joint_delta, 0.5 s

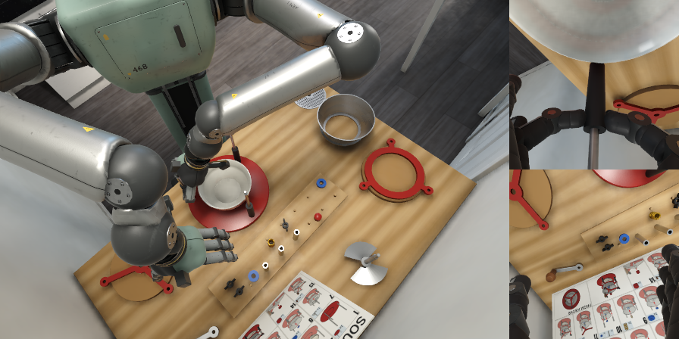R joints 126 8 -124 76 -72 41 64, 604 -79 284, 0 1 -100, 0 100 1, 126, tips 0 -75 145, 23 74 147, 0 74 147, -23 74 147. L joints 98 21 -106 123 -48 -1 0, 361 -78 120, -8 -44 -89, 98 -18 0, 14, tips 0 17 129, 23 -78 145, 0 -14 130, -23 -78 145. Torso joints 778. Base. Camera 745 38 873, -42 10 -90, 37 92 -7

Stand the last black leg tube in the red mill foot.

L450516464482553467436486t500495497i500500500m500510495r500499500 B500500500
